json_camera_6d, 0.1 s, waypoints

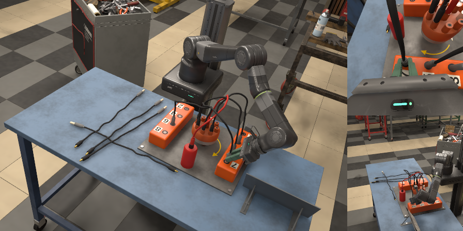R 224 167 1341, -72 38 58, 32 -57 76, 15. Base. Camera 1028, 14 -77 -62
{"arm": {"position": [0.224, 0.167, 1.341], "rotation": [-0.620, -0.731, -0.285, 0.317, -0.566, 0.761], "gripper": 0.015}, "base": [0.000, 0.000, 0.000]}

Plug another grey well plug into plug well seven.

{"arm": {"position": [0.221, 0.179, 1.353], "rotation": [-0.627, -0.726, -0.281, 0.307, -0.562, 0.768], "gripper": 0.000}, "base": [0.000, 0.000, 0.000]}
